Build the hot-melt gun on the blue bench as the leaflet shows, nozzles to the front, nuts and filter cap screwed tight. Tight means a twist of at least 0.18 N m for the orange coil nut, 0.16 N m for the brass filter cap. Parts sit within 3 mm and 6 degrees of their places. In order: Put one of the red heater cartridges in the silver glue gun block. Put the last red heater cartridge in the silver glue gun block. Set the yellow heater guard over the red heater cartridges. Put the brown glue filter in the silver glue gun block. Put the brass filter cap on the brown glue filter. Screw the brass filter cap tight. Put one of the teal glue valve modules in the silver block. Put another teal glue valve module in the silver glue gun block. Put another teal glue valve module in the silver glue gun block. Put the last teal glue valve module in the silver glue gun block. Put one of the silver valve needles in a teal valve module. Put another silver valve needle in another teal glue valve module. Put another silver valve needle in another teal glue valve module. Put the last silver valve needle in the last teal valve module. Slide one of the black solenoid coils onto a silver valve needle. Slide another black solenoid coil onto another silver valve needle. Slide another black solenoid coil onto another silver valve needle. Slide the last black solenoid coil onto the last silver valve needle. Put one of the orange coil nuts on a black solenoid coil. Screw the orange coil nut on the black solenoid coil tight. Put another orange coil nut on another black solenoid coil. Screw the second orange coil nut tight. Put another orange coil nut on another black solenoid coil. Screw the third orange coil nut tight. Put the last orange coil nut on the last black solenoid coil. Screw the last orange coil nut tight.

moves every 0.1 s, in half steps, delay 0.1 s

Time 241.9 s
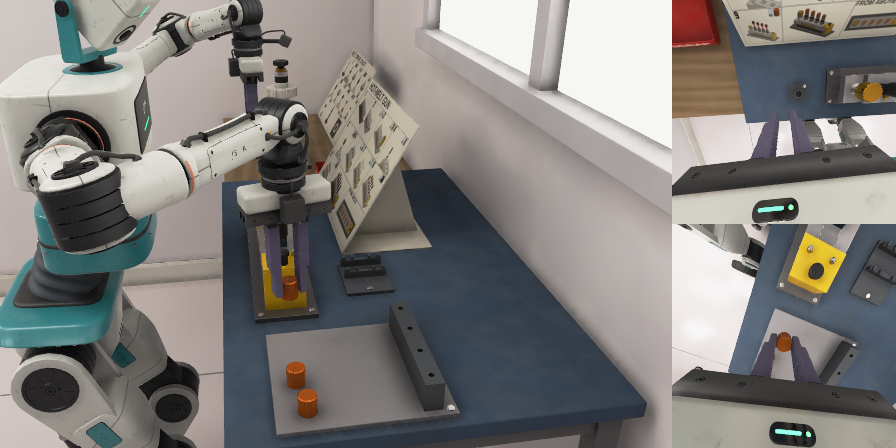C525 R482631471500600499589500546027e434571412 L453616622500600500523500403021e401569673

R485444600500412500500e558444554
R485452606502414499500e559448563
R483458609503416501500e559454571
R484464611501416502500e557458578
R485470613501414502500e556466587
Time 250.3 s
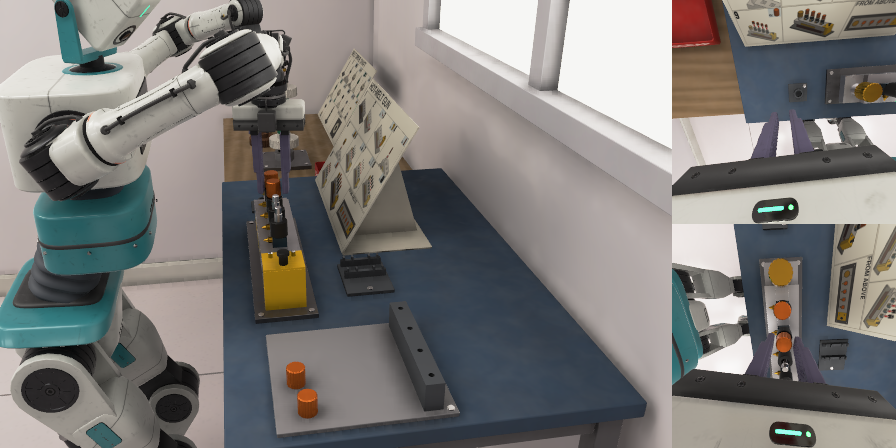C525 R471623547500600500600500506036e469548472 L453616622500600500523500403021e401569673

R498500501500400500500
R500500500500398500500e508520499
R500502500500398500500
R501500502500400500500
R500500500500400500500e506518500
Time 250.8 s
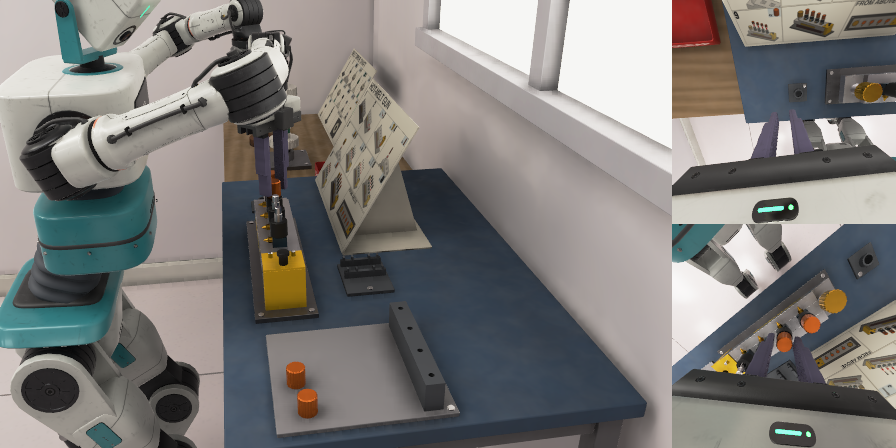C525 R471623547500600500551500586036e471555472 L453616622500600500523500403021e401569673

R500500500499398498500
R500500500499398498500
R500500500500400500500e506518500
R500500500500406500500
R500500500500418500500
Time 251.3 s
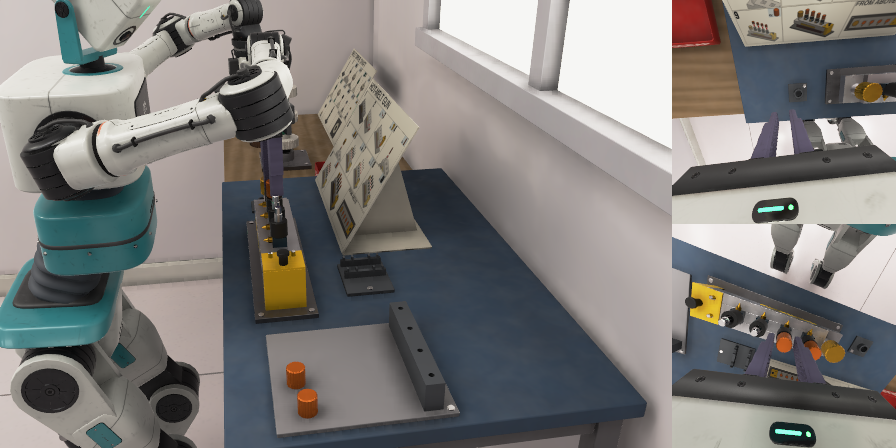C525 R471623547500600500458500591036e473560473 L453615622500600500523500403021e401569673

R500500500500444500500
R500502500500476500500
R500500500500494500500
hold
R500500500500502500464
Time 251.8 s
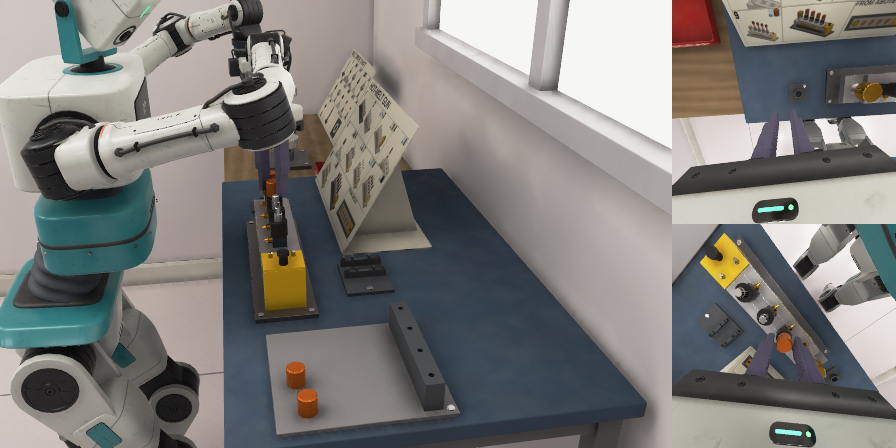C525 R471623547500600500423500564036e474563473 L453616622500600500523500403021e401569673

hold
hold
hold
hold
hold
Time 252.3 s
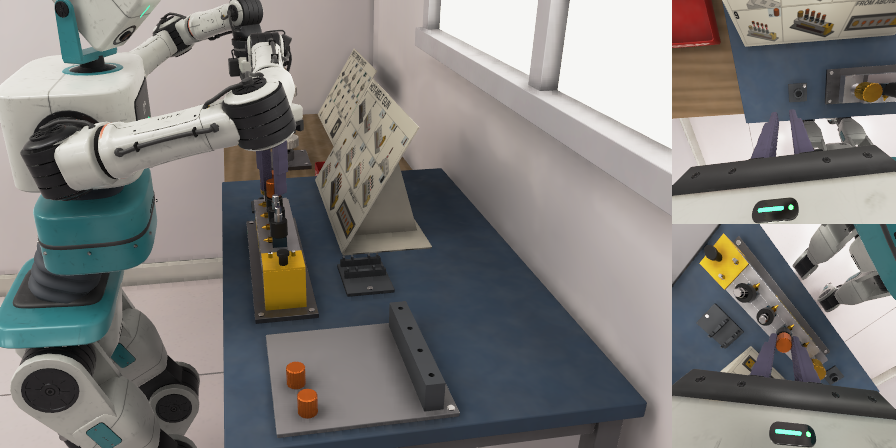C525 R471623547500600500424500565027e474563473 L453616622500600500523500403021e401569673

R500500500500516500500
R500500500500544500500e496484499
R500500500500572500500
R500500500500590500500
R502500499500598500500e493480498
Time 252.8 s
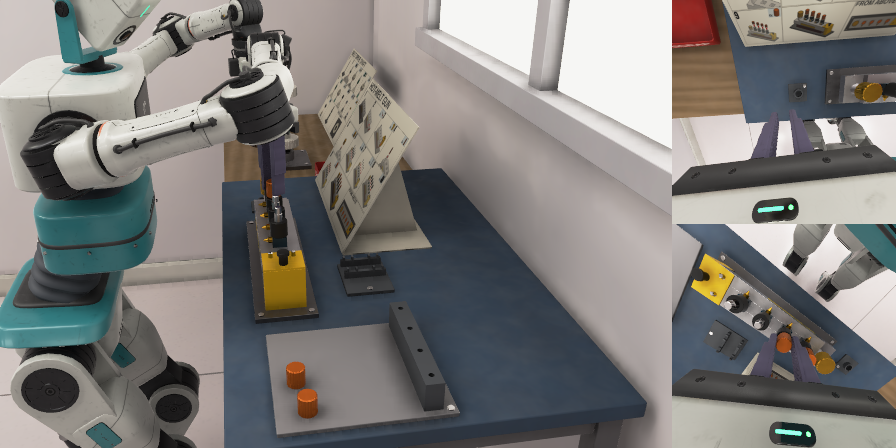C525 R471623547500600500448500585027e474561472 L453615622500600500523500403021e401569673

R502500499500600500500
R500500500500602500500
R500500500500602500500e491476499
R502500499500600500500
R502500499499600498500
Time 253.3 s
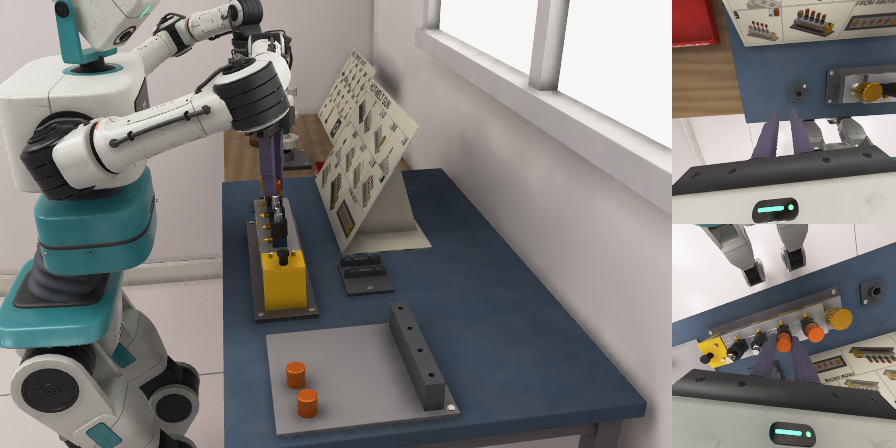C525 R471623547499600500540500591027e472555472 L453616622500600500523500403021e401569673

R502500499499602498500e490474501
R500500500499602498500
R500500500499600498500e488472502
R502500499500600500500
R502500499502602499500e485474501
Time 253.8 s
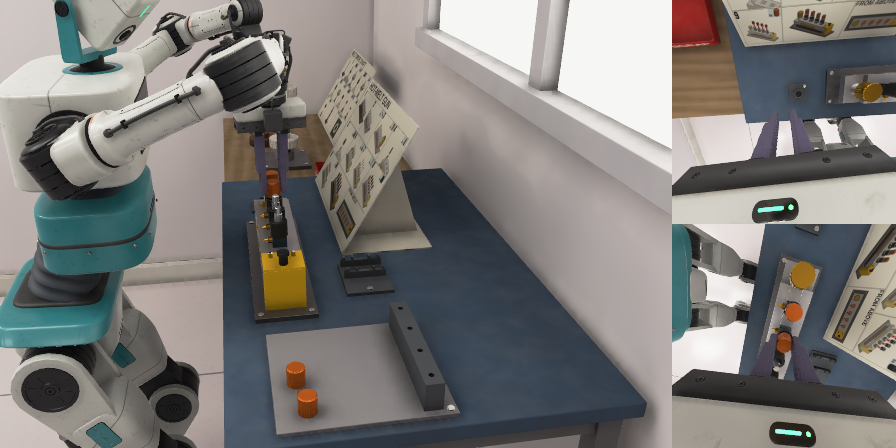C525 R470623547500600500598500518027e469549473 L453615622500600500523500403021e401569673

R502500499499602498500
R502500499499600498500e483470506
R502500499499600498500
R502500499499602498500e481470506
R502500499499602498500
